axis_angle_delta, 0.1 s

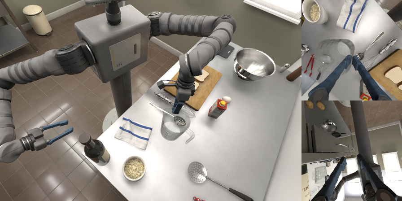R 150 -425 14, -4 92 -38, -100 -4 0, 38. L 478 7 196, 13 -12 -99, -68 71 -17, 3. Camera 630 -335 815, -36 39 -85, 64 76 8

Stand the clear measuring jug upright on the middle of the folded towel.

right position: 0.0 0.0 0.0; rotation: 0.38 -0.40 -0.84 0.1
left position: -5.2 -5.8 0.2; rotation: -0.93 0.23 -0.28 0.4; gripper: 0.0
